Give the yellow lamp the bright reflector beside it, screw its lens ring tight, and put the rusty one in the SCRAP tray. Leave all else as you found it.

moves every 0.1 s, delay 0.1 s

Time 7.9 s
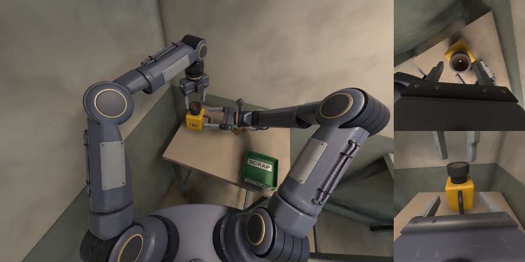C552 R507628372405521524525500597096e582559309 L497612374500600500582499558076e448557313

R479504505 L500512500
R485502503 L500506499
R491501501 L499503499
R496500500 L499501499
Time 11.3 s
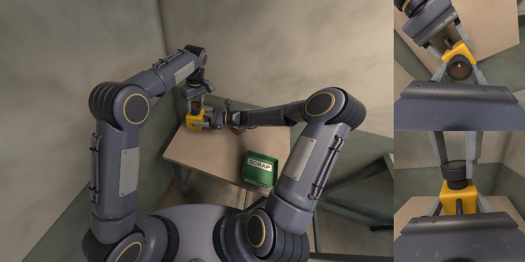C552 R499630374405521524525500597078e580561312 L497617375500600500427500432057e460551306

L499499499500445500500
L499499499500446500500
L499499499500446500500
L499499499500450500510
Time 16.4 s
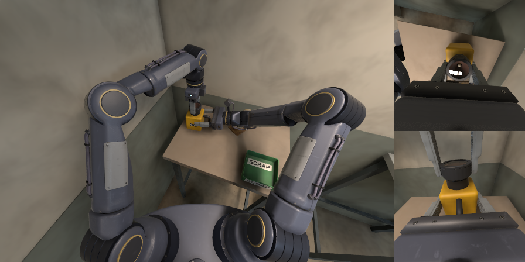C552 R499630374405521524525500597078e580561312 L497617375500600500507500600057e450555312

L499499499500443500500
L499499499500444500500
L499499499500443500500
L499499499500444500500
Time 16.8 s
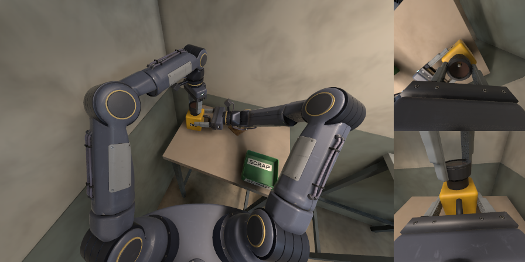C552 R499630374405521524525500597078e580561312 L497616375500600500439500580057e453554310

L499499499500445500500
L499499499500445500500
L499499499500443500500e506499498
L499499499500444500500
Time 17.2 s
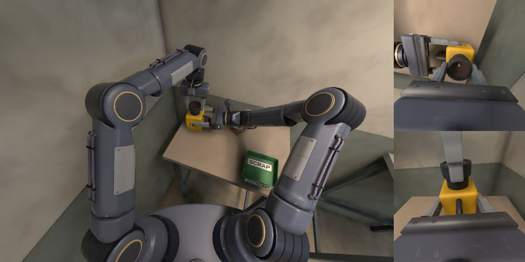C552 R499630374405521524525500597078e580561312 L497616375500600500401500511057e457552308

L499499499500444500500
L499499499500444500500
L499499499500443500500
L499499499500445500500
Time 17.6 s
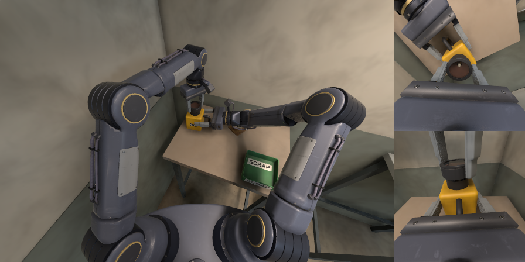C552 R499630374405521524525500597078e580561312 L497616375500600500424500435057e460551306

L499499499500444500500
L499499499500444500500
L499499499500443500500
L499499499500448500510
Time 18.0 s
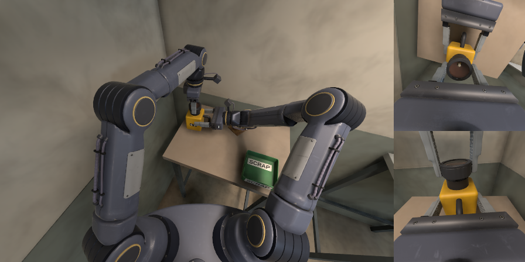C552 R499630374405521524525500597078e580561312 L497616375500600500506500400057e465550303

L499499499500467500500
L499499499500487500500
hold
L500500498500504500500
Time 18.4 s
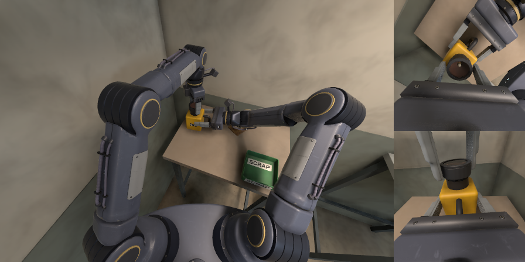C552 R499630374405521524525500597078e580561312 L497616375500600500535500406067e467550303

L500500498500523500500
L500499499500543499500
L499499499500553499500
L499499499500556500500
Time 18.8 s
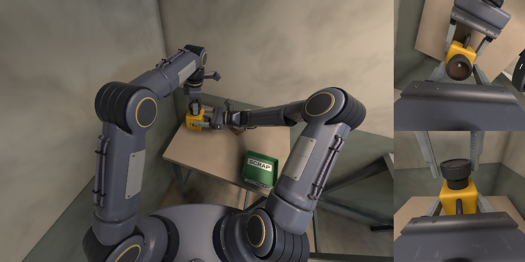C552 R499630374405521524525500597078e580561312 L497616375501600500495500400067e465550303

L499499499501557500500
L500499499501556500500
L500499499500557500500
L499500499500556500500
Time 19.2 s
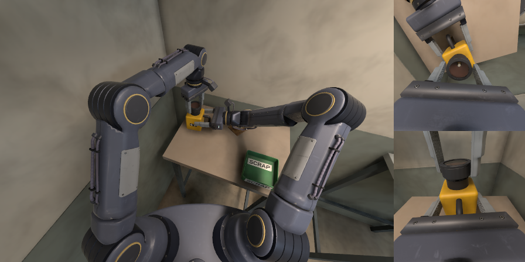C552 R499630374405521524525500597078e580561312 L497616375500600500417500444067e460551306

L499500499500556500500
L499499499500556500500
L500499499500556500500
L500500499500556500500
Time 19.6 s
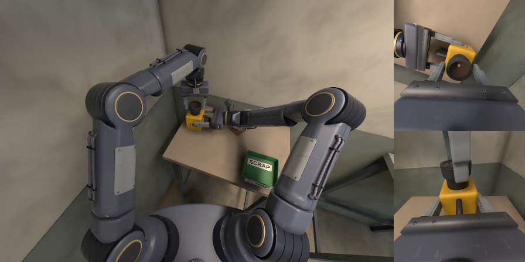C552 R499630374405521525525500597078e580561312 L497616375500600500403500522067e456552308

L500500499500556500500
L499499499500555500500
L499499499500555500500
L500499499501556500500
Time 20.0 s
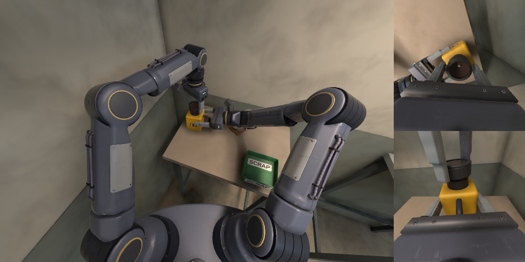C552 R499630374405521525525500597078e580561312 L497616375500600499449500586067e453554310

L500499499501557499500
L499499499500556500500e490508508
L499500498500555500500
L500500499500556500500
